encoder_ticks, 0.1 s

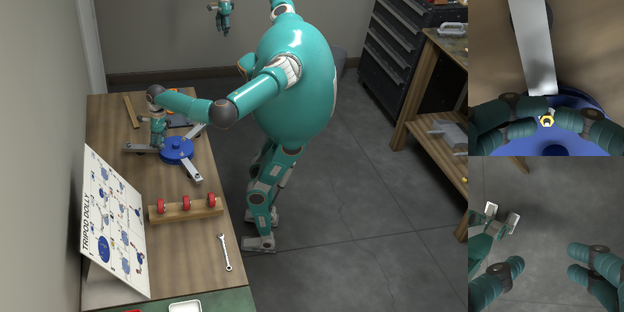R joints 70 97 -41 131 -69 96 -62, 307 -310 210, 0 0 -100, 47 -88 0, 40, tips 0 -29 145, 12 28 146, -12 28 146. L joints 65 79 -63 99 -90 80 -61, 447 376 40, -1 0 -100, -9 -100 1, 8, tips 0 15 130, 12 -6 127, -12 -15 132. Torso joints 483. Base. Camera 46 1694 1187, 6 -75 -66, -99 -13 5
2848,3146,1580,3537,1265,3136,1341,40,0,-29,145,12,28,146,-12,28,146,2789,2948,1330,3170,1021,2963,1358,8,0,15,130,12,-6,127,-12,-15,132,483,0,0,2048

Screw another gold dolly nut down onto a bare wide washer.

2848,3146,1580,3537,1265,3136,1342,39,0,-29,145,12,27,146,-12,28,146,2786,2956,1330,3173,1024,2956,1682,10,0,15,129,12,-11,129,-12,-14,131,483,0,0,2048
